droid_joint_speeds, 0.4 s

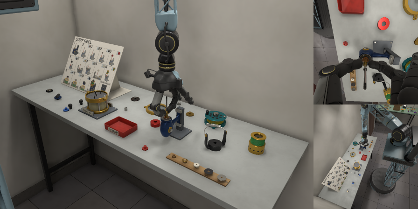R joints 28 68 -2 109 27 4 -54, 531 -270 127, -1 0 -100, 100 -4 -1, 13, tips 0 -20 159, 30 125 157, 0 16 160, -30 125 157. Torso joints 872. Base. Camera -221 -830 619, 70 56 -44, 63 -78 0

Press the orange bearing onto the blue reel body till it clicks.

[0.00, 0.01, 0.00, -0.01, 0.00, 0.00, 0.00, 1.00, 0.000, 0.008, -0.007, 0.000, -0.006, 0.002, 0.000, -0.014, -0.007, 0.000, -0.006, 0.002, 0.000, 0.000, 0.000, 0.000]
